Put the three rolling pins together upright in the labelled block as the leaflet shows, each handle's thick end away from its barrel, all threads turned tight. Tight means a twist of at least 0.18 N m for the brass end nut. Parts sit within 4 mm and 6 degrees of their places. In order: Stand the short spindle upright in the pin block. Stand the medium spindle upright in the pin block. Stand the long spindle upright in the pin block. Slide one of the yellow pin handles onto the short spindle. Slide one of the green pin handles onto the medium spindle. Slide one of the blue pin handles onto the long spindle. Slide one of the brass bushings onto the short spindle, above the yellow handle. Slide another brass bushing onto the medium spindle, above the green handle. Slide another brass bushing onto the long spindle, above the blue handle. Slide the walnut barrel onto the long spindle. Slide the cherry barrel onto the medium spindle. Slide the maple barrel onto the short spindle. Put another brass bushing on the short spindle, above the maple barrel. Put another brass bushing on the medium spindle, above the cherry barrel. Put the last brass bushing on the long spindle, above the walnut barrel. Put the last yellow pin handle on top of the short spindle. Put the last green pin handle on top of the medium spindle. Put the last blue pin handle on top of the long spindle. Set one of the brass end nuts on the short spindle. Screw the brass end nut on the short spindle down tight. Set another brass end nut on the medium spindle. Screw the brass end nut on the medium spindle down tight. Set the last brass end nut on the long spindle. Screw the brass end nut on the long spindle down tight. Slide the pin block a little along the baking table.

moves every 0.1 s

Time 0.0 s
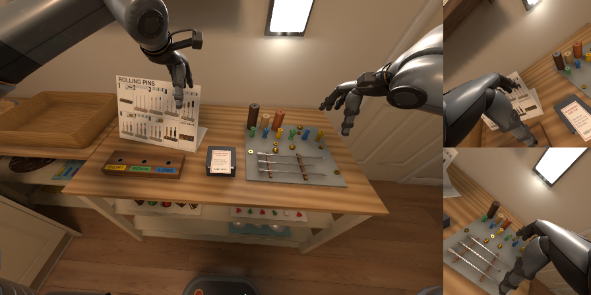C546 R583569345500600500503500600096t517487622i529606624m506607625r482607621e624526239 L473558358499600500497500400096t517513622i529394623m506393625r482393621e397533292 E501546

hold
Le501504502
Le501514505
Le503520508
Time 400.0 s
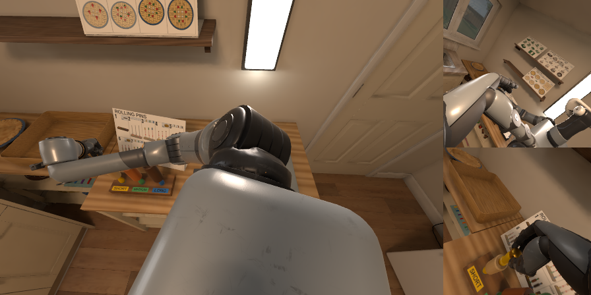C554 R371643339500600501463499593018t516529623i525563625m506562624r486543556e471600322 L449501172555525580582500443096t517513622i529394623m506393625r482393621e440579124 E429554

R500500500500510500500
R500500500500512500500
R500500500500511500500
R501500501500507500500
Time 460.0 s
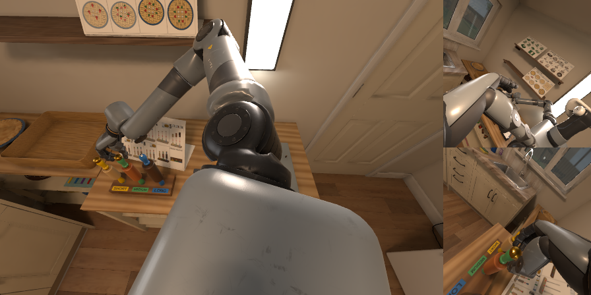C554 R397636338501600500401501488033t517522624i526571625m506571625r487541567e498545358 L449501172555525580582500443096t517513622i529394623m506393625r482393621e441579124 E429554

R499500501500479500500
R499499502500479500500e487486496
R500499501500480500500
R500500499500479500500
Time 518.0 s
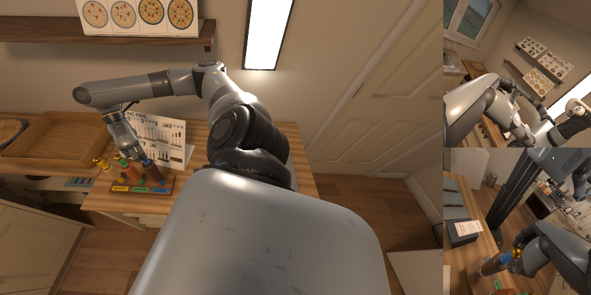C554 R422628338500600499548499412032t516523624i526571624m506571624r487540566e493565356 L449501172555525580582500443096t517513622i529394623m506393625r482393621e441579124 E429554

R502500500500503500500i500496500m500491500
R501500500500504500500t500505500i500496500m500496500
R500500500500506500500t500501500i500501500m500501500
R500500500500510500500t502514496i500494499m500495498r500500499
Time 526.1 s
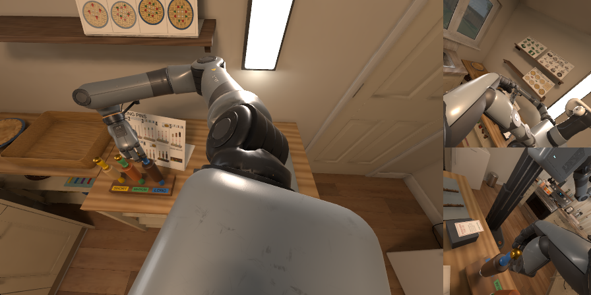C554 R423628337500600500548500412023t517526623i525566624m506566625r487540567e493562356 L449501172555525580582500443096t517513622i529394623m506393625r482393621e441579124 E429554

R501500500499505500500t500503500i500497500m500496500
R500500500500506500500i500499500m500498500
R500500500500513500500t502516496i499493498m500493497r500500498
R500500500500531500500t504529489i499487495m500487493r500500497
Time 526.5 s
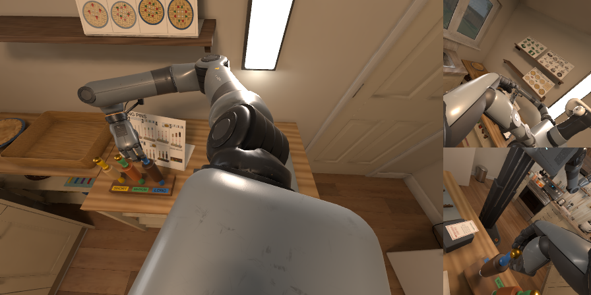C554 R423628337500600500531500405019t516528623i525564624m506564625r487540566e496562357 L449501172555525580582500443096t517513622i529394623m506393625r482393621e441579124 E429554

R500500500500545500500t504530488i499486495m500486493
R501499500500550500500t504529489i499485495m500485494r500500497e539479506
R502499501499551500500t503527490r500500497
R501500500499552501500t503526490i499486495m500486494r500500497
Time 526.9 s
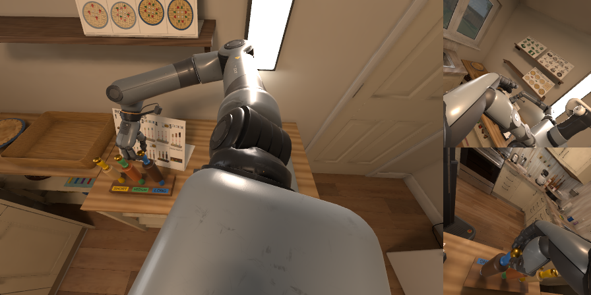C554 R423629337501600500457500410018t516529623i525564624m506564624r487540562e511554359 L449501172555525580582500443096t517513622i529394623m506393625r482393621e441579124 E429554

R501500500500548500500t503524491i499487496m500487494r500500497
R501500500500540500500t503522493i499489497m500488496r500500497
R500500500500534501500t503520494m500489496
R500500500500531500500t503519494i499490497r500501498
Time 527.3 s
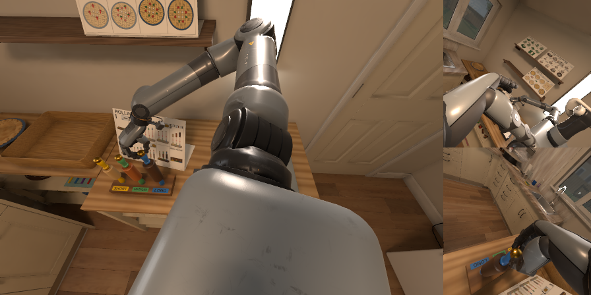C554 R423629338501600500414501449018t516529623i525564624m506564625r487540558e522543358 L449502172555524580582500443096t517513622i529394623m506393625r482393621e441579124 E429554

R501501500500529500500t503518495i499491497m500490496
R501500499500528501500t503517495m500491496r500501499
R501500499500528500500r500501499
R500501498500530500500t503517495i499492498r500501499
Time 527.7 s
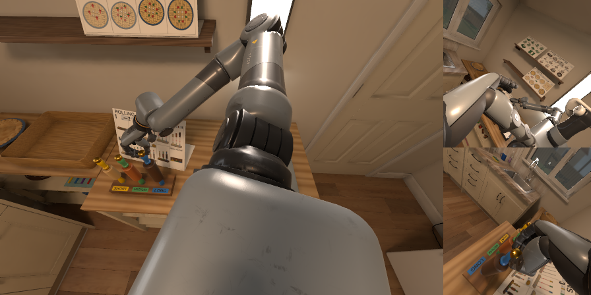C554 R423629337501600500400501490019t516528623i525563624m506564624r487542557e526541357 L449502172555525580582500443096t517513622i529394623m506393625r482393621e441579124 E429554

R499501499500534500500t503518495r500502499
R500500499500539500500
R500500500501545500500
R499500500501549500500
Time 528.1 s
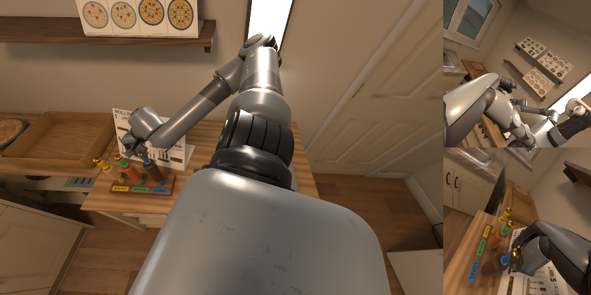C554 R423629337500600499414500550019t517529623i525564625m506564624r486543556e526550358 L449502172555525580582500443096t517513622i529394623m506393625r482393621e441579124 E429554

R499500500500551500500e476551500
R499500500500551499500
R499500500501551499500
R500500499501550498500e457546486
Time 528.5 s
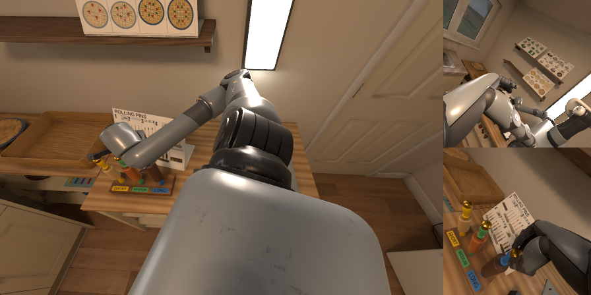C554 R423628337498600499473500596019t517529623i525564625m506564624r486543556e514572356 L449501172555525580582500443096t517513622i529394623m506393625r482393621e441579124 E429554

R500500498501534498500
R500500498501513498500
Rt502517495m500492497
hold
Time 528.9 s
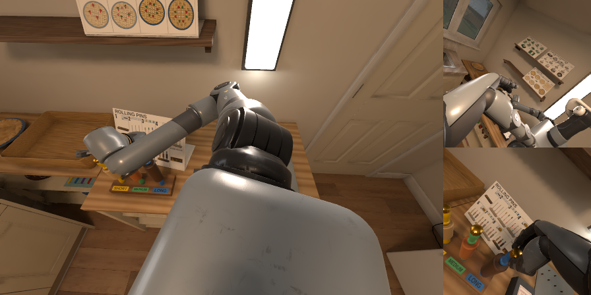C554 R423629337500600500494500600019t517529623i525564625m506564625r486543556e506580353 L449501172555525580582500443096t517513622i529394623m506393625r482393621e441579124 E429554

R501500500500500500500t501515495
Rt501511497i500494498m500494498
hold
Rt501507499i500496499m500496499
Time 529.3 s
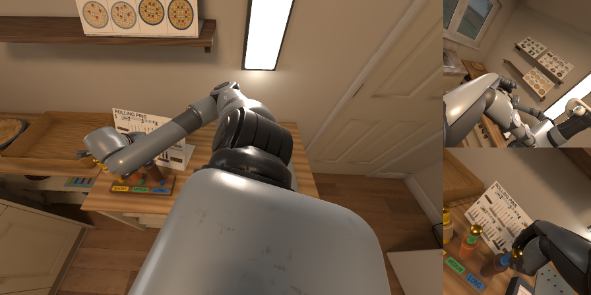C554 R423629337500600500494500600019t517528623i525564624m506564625r486543556e506580353 L449501172555525580582500443096t517513622i529394623m506393625r482393621e441579124 E429554

R500500500500499500500t500501500i500499500m500499500
R501500501500498500500t500499500i500501500m500501500
R501500501500498500500i500502500m500502500
R500500500499497500500t500499500i500502500m500502500
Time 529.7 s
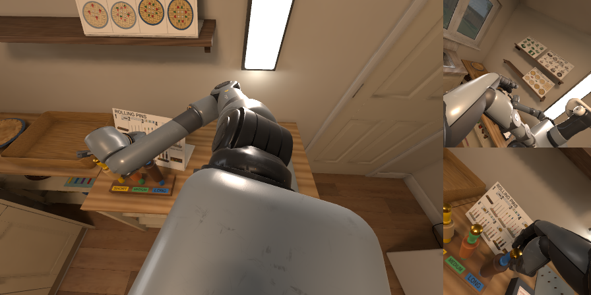C554 R423629337500600500491500600023t517526624i525566625m506566625r486543556e506579353 L449501172555525580582500443096t517513622i529394623m506393625r482393621e441579124 E429554

R500500500500496500500t500498500i500503500m500503500
R500500500500489500500t500495500i501506500m500506500r500499503
R500500500500471500500t500496500r500499505
R501500501500456501500i500503500r500499505e535458512
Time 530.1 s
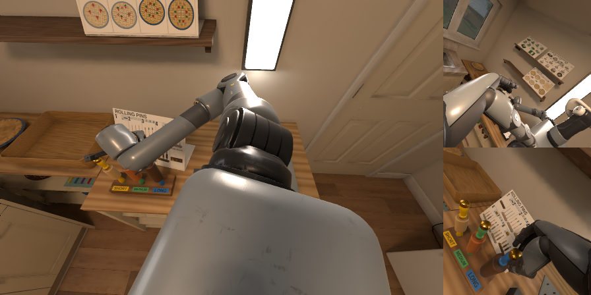C554 R423629337500600500461500592033t517522624i526571625m506572625r487542560e512574355 L449502172555524580582500443096t517513622i529394623m506393625r482393621e441579124 E429554

R502500501499451501500r500499505
R502499500499450501500m500500499r500499505
R501499499500449501500r500499504
R500500499499451501500r500499503
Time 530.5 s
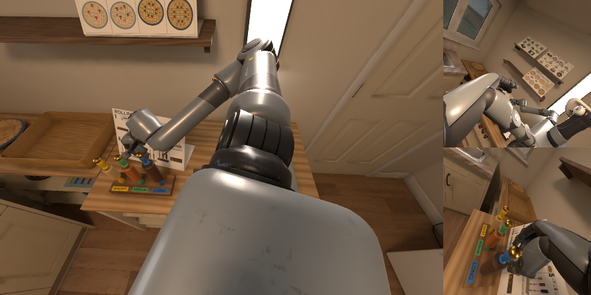C554 R423629337501600500408500540033t517522624i526572625m506572624r487541565e525553358 L449501172555525580582500443096t517513622i529394623m506393625r482393621e440579124 E429554

R499499500499457501500
R499499501499461501500
R499499501499465501500
R499499502500470501500
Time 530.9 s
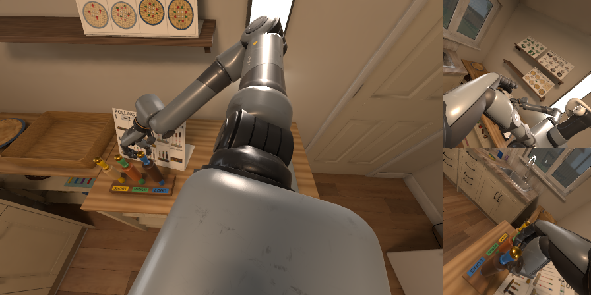C554 R423629337500600500401500483033t517522624i526572625m506572624r487540567e526542357 L449501172555525580582500443096t517513622i529394623m506393625r482393621e441579124 E429554

R500499502500473500500
R500500501500473500500
R500500500500471500500
R499499499500469500500e486508503
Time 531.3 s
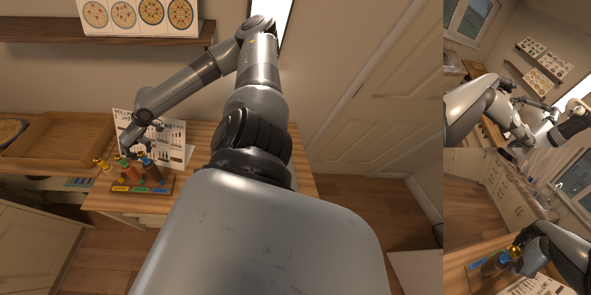C554 R423629338500600501417500444033t517522624i526572625m506572624r487540567e523541358 L449501172555525580582500443096t517513622i529394623m506393625r482393621e441579124 E429554

R499499499499467500500
R499499500499461500500
R500500500500454500500
R500501500500451499500
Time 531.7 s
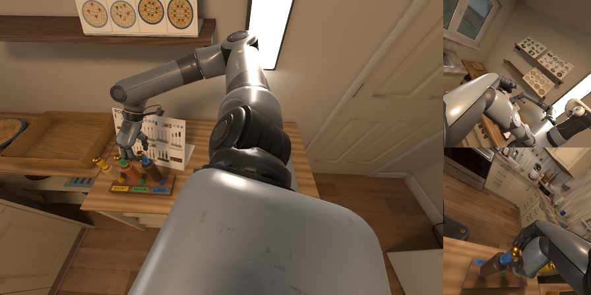C554 R423628337499600500465499406033t517522624i526572625m506572624r487540567e514549359 L449501172555525580582500443096t517513622i529394623m506393625r482393621e441579124 E429554

R500500500500449499500
R499500500501449500500e459521495
R500501500501450500500
R500500500501466499500
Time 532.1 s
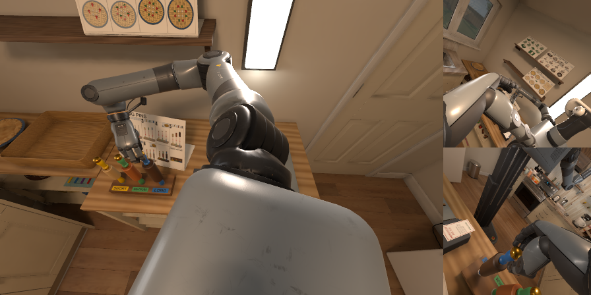C554 R423628337499600498536499407033t517522624i526572625m506572624r487540567e497560357 L449501172555525580582500443096t517513622i529394623m506393625r482393621e441579124 E429554

R501500500501487498500
hold
hold
hold
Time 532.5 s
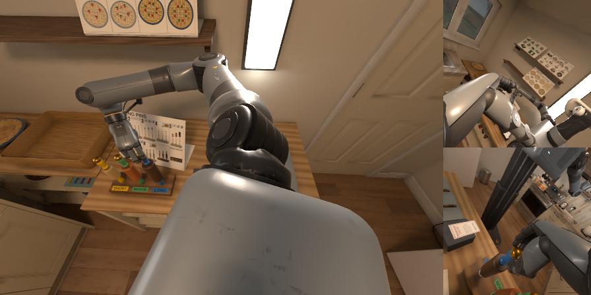C554 R423628337500600499541499409033t517522624i526572625m506572624r487540567e494561357 L449501172555525580582500443096t517513622i529394623m506393625r482393621e440579124 E429554

hold
Rt500505500i500495500m500496500
R500500500500502500500m500491500
R500500500500504500500t500505500i500495500m500496500
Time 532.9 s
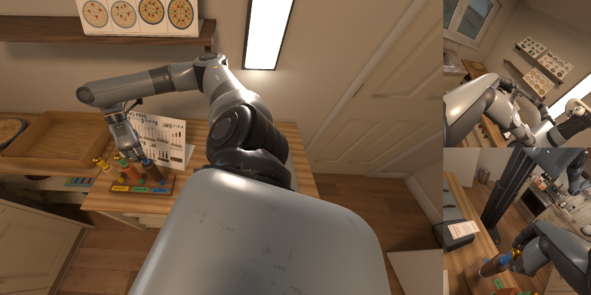C554 R423628337500600499539499408025t517526624i525567625m506566624r487540567e495561357 L449501172555525580582500443096t517513622i529394623m506393625r482393621e441579124 E429554

R501500500500505500500t500504500i499495500m500496500
R501500500500505500500t501505499i500497499m500498499
R500500500500509500500t502519494i499491497m500490496r500500498
R500500500500526500500t504531488i499486495m500485494r500500497
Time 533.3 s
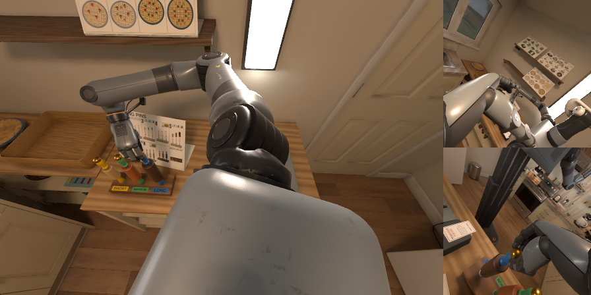C554 R423628337500600500526500403019t516529623i525564624m506565624r487540565e497560357 L449501172555525580582500443096t517513622i529394623m506393625r482393621e441579124 E429554

R500500501500542500500t504532487i499485495m500484493
R501500501500549500500i499484495m500483493r500500497e538477505
R502500500500551500500r500500497
R502500501500551500500t505529488i499485495r500500497
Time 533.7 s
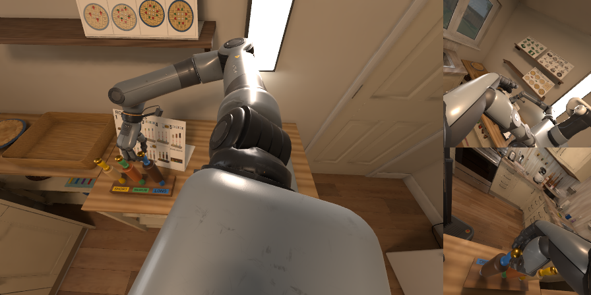C554 R423630337501600500454500411018t515530623i525564624m506565624r487540562e511553359 L449503172555525580582500443096t517513622i529394623m506393625r482393621e441580125 E429554

R501500500500548500500t505526491i499487496m500486495r500500497
R500500500500541500500t504524492i499488496m500487495
R500501500500533501500t504522492i499489496m500488495r500501497
R500501500500529501500t504520493i499490497m500489496
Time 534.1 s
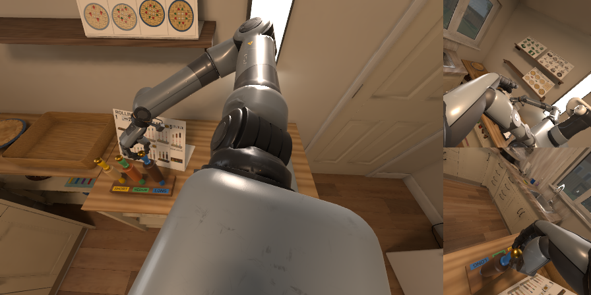C554 R423630338500600500413500451018t516529623i525564624m506565624r487541558e522543358 L449503172555524580582500443096t517513622i529394623m506393625r482393621e441580125 E429554

R501500500500527500500t504518494i499492497
R501500500500527500500t504519494i499491497r500501499
R501500499500527500500t503520493
R501500498500526500500t503522492i499490497m500488495r500501499
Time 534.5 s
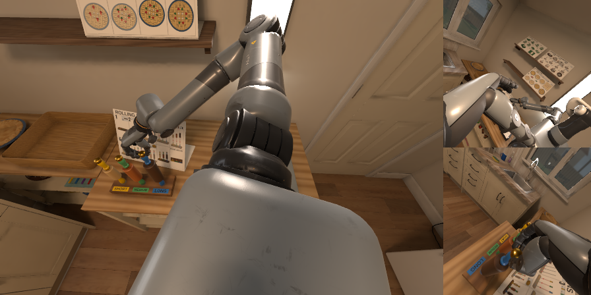C554 R423630337501600500401501490019t517529623i525564624m506565624r487542557e526541357 L449503172555525580582500443096t517513622i529394623m506393625r482393621e441580125 E429554

R500501498500531500500t503523492i499489497
R499501500500540500500
R499500500500547500500t503524492m500487495
R500500500501550500500t503523492e486539503
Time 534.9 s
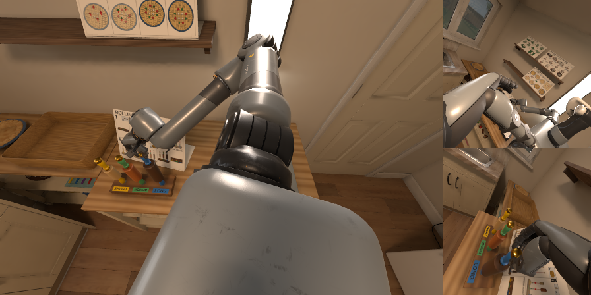C554 R423630337500600499413500550018t516529623i525564624m506564624r486543556e525550358 L449502172555525580582500443096t517513622i529394623m506393625r482393621e441580125 E429554

R499500500501550500500
R499500500500550499500
R499500500500551498500t503522493m500488495
R499500499500552498500e456547487
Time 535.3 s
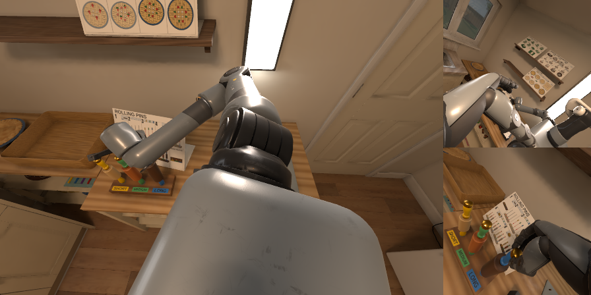C554 R423629337499600499473501596019t516529623i525564624m506565624r486543556e513570356 L449501172555525580582500443096t517513622i529394623m506393625r482393621e441579124 E429554

R500500498501543498500
R500500498501523498500
Rt504521493i499491497m500489495
Rt503516496i500494498m500491497
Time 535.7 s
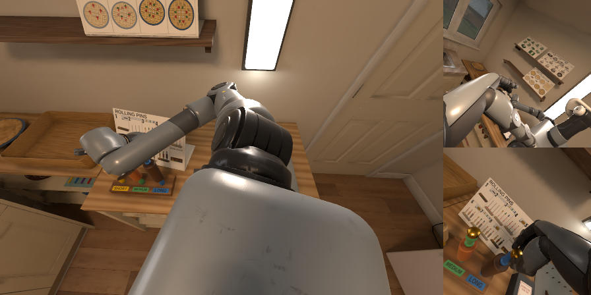C554 R423629337500600500503500600019t516529623i525563624m506564624r486543556e504580353 L449502172555525580582500443096t517513622i529394623m506393625r482393621e441579124 E429554

R501500500500500500500t503514496m500492497
hold
R500500500
Rt501509498i500496499m500495498
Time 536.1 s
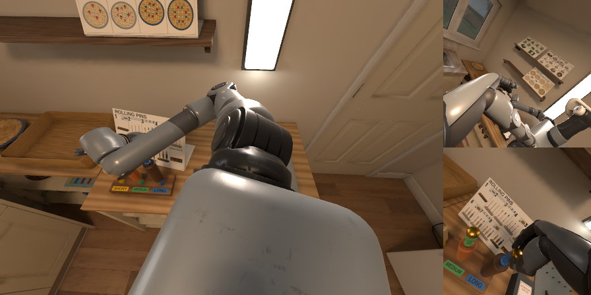C554 R423629337500600500503500600019t517528623i525564624m506565624r486543556e503580353 L449502172555525580582500443096t517513622i529394623m506393625r482393621e441579124 E429554

R500500500500499500500t500501500i500499500m500499500
R501500500500498500500t500499500i500501500m500501500
R501500500500497500500t500499500i500502500m500502500
R500501500500497500500t500499500i500502500m500502500
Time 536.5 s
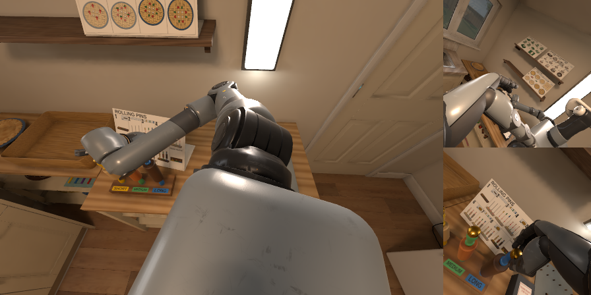C554 R423629337500600500499500600024t516526624i525566624m506567624r486543556e504579353 L449502172555525580582500443096t517513622i529394623m506393625r482393621e441579124 E429554

R500501500500497500500t500498500i500503500m500503500
R500500500500489500500t500495500i500505500m500504500r500499503
R500500501500470500500t500496500m500504500r500498506
R501499501499454500500r500498507e537458514
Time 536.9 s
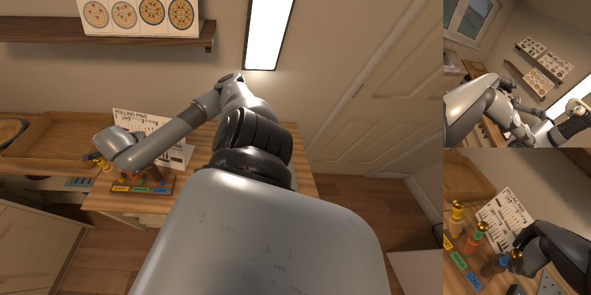C554 R423629337500600500468500595032t516522624i526570624m506571625r487541561e510575355 L449502172555524580582500443096t517513622i529394623m506393625r482393621e441579124 E429554

R502499500499449501500r500499506
R502499500500448501500i500501500r500500504
R501499499500447501500r500500503
R500499499499450501500
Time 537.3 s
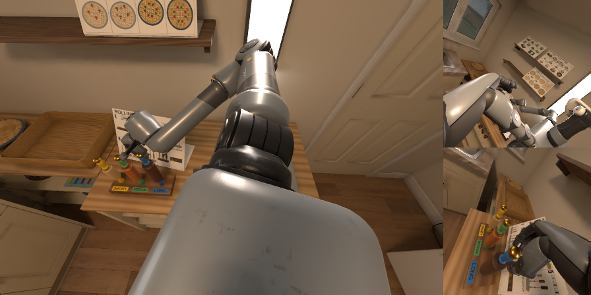C554 R423629337501600501410500544033t516522624i526572624m506571625r487540566e524553358 L449501172555525580582500443096t517513622i529394623m506393625r482393621e440579124 E429554

R499500500499455501500
R499500501499459501500e500472497
R499499501499463501500
R499498502499469501500
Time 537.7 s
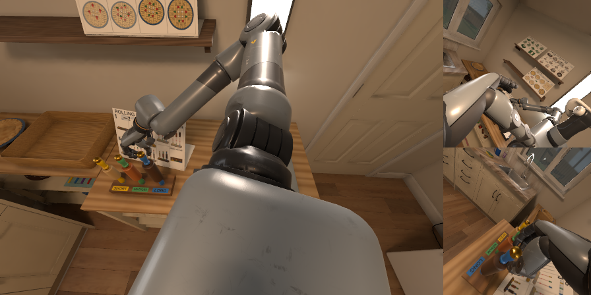C554 R423629337500600500401500486033t516522624i526572624m506572625r487540567e526541357 L449501172555525580582500443096t517513622i529394623m506393625r482393621e441579124 E429554

R500499502499473500500
R500499502500474500500
R499499500500472500500
R499500499500470500500
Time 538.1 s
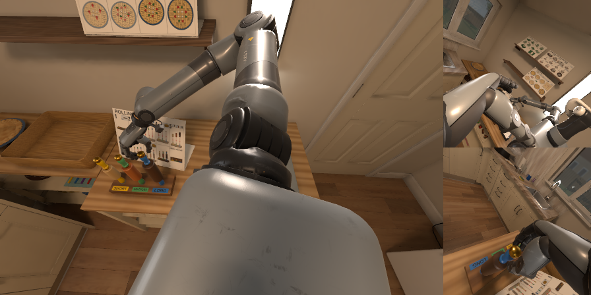C554 R423629338500600500415500447034t516522624i526572624m506572625r487540567e522540358 L449501172555525580582500443096t517513622i529394623m506393625r482393621e441579124 E429554

R499499499500469500500
R500500499499465500500
R500500499499457500500
R500499500500450500500
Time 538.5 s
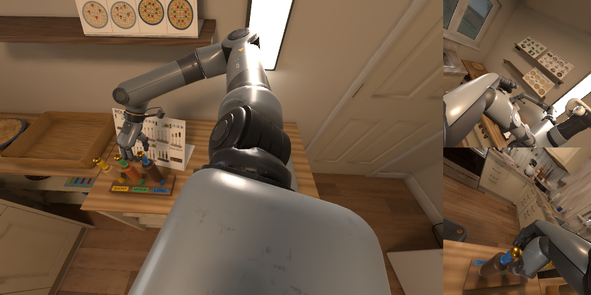C554 R423629337499600500459499409034t516522624i526572624m506572625r487540567e514548359 L449501172555525580582500443096t517513622i529394623m506393625r482393621e441579124 E429554

R500500500500448500500e462526499
R499501500501448499500
R499500500501448499500
R500500500501458499500
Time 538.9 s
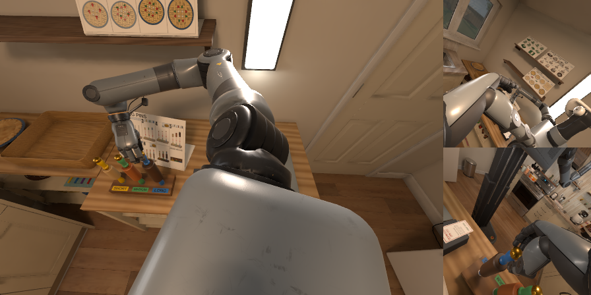C554 R423628337499600499534499406034t516522624i526572624m506572625r487540567e498559358 L449501172555525580582500443096t517513622i529394623m506393625r482393621e441579124 E429554

R501500500501478499500
R501500501
hold
hold
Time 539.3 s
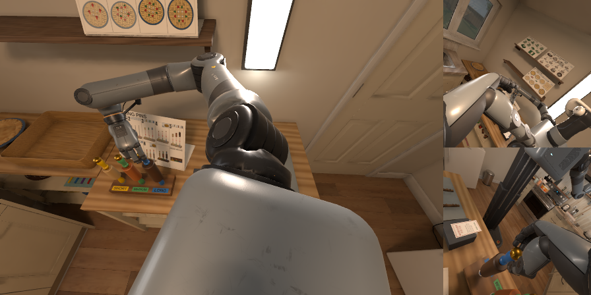C554 R423628337500600499544500410034t516522624i526572624m506572625r487540567e493560356 L449501172555525580582500443096t517513622i529394623m506393625r482393621e441579124 E429554

hold
Rt500503500i500498500m500498500
R500500500500502500500t500505500i499493500m500495500
R501500500500503500500t500505500m500495500
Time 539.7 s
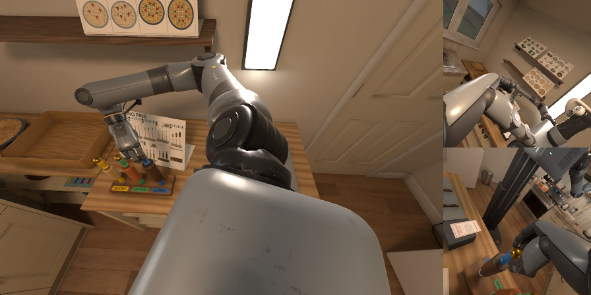C554 R423629337500600500543500410027t516525624i525568625m506568625r487540567e494560357 L449501172555525580582500443096t517513622i529394623m506393625r482393621e441579124 E429554

R501500500500504500500t500505500m500495500
R500500500500506500500t500504500i500496500m500495500
R500500500500510500500t501500500i500499500m500499500
R500500500500526500500t502513496i499494498m500494497r500500499e519489505
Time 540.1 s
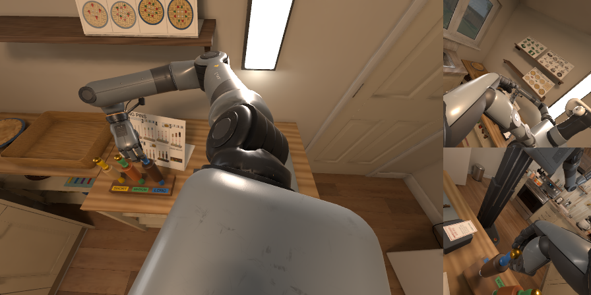C554 R423629337500600500529500404022t516526624i525565625m506565625r487540567e496560357 L449501172555525580582500443096t517513622i529394623m506393625r482393621e441579124 E429554

R501500500500542500500t503526491i499488496m500489495r500500497
R502500501500550500500t504530488i499486495m500487494
R502500501500551500500t503527489r500500497
R501500500500552500500t504527490i499485495m500486494r500500497
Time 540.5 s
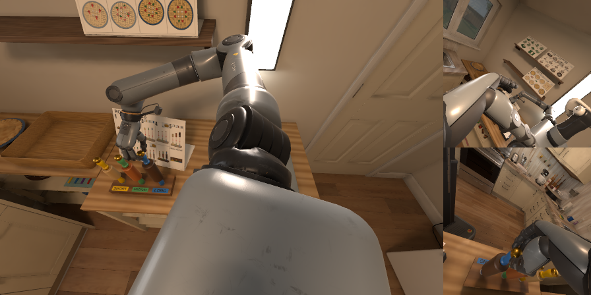C554 R423629337501600500457501410018t516530623i525564624m506565624r487540563e510552359 L449501172555525580582500443096t517513622i529394623m506393625r482393621e440579124 E429554

R501500500500551500500r500500497
R501500500500542501500t504525491m500487495r500500497
R500500500500532501500t503524491i499487496m500488495r500500497
R500500500500528500500t503522492i499488496
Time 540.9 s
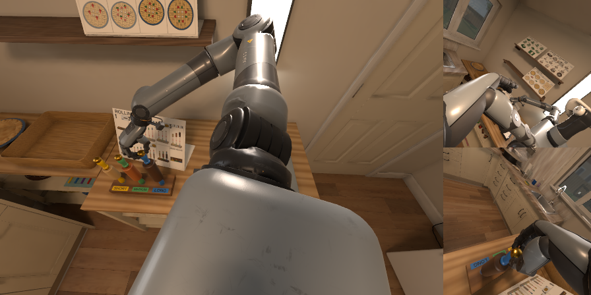C554 R423629338501600500414501449018t516529623i525564624m506564624r487540559e521542358 L449501172555524580582500443096t517513622i529394623m506393625r482393621e441579124 E429554

R500500500500527500500t503521493i499489497m500489496r500501498
R501500499500527501500t503520494
R501500499500526501500m500490496r500501499
R501500498500526500500t503519494i499490497r500501499
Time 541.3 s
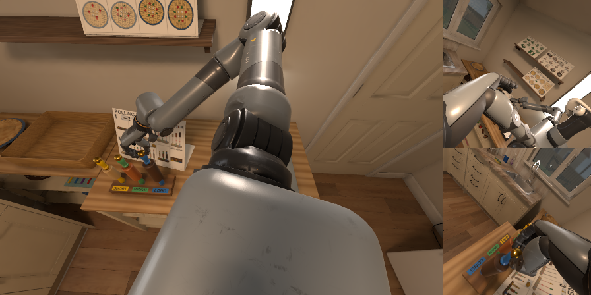C554 R423629337500600500401500487019t516529623i525563624m506564624r487542558e525540357 L449501172555525580582500443096t517513622i529394623m506393625r482393621e441579124 E429554

R500501499500530500500t503519494m500491497r500501499
R499500500500538500500t503518494r500501499
R499500500500545500500
R499500500500549500500t503519494
